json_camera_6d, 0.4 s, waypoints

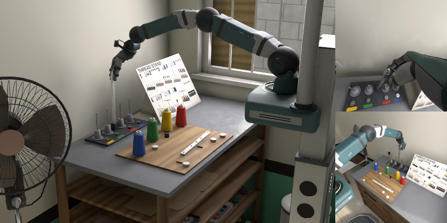R -244 -156 2131, -24 97 4, -45 -15 88, 3, tips 15 38 125, 25 58 126, 6 55 123. Base. Camera 846, 0 -94 -34
{"arm": {"position": [-0.244, -0.156, 2.131], "rotation": [-0.860, -0.191, -0.473, -0.451, -0.149, 0.880], "gripper": 0.003, "thumb": [0.015, 0.038, 0.125], "index": [0.025, 0.058, 0.126], "middle": [0.006, 0.055, 0.123]}, "base": [0.000, 0.000, 0.000]}

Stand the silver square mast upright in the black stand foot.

{"arm": {"position": [-0.243, -0.154, 2.132], "rotation": [-0.862, -0.188, -0.471, -0.449, -0.148, 0.881], "gripper": 0.008, "thumb": [0.015, 0.035, 0.124], "index": [0.025, 0.061, 0.126], "middle": [0.006, 0.059, 0.124]}, "base": [0.000, 0.000, 0.000]}
